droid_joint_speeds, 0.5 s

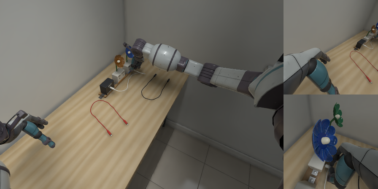R joints 58 45 -26 74 29 -89 104, 803 -572 46, 26 27 -93, -5 -95 -30, 0, tips 23 43 133, 28 67 136, 9 56 78. L joints 89 42 -70 83 89 -62 22, 803 132 181, -33 -33 -88, -90 38 20, 119, tips 22 14 152, 30 -130 154, 6 -130 154. Torso joints 495. Base. Camera 309 264 795, 31 -62 -72, -88 -48 4

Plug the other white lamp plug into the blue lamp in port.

[0.02, -0.02, -0.01, -0.03, -0.01, 0.01, -0.01, 1.00, 0.003, 0.008, -0.006, 0.003, -0.006, -0.006, 0.000, 0.000, 0.000, 0.00, 0.00, 0.00, -0.01, 0.00, 0.00, 0.00, 0.00, 0.000, 0.000, 0.000, 0.000, 0.000, 0.000, 0.000, 0.000, 0.000, 0.000, 0.000, 0.000, 0.000]
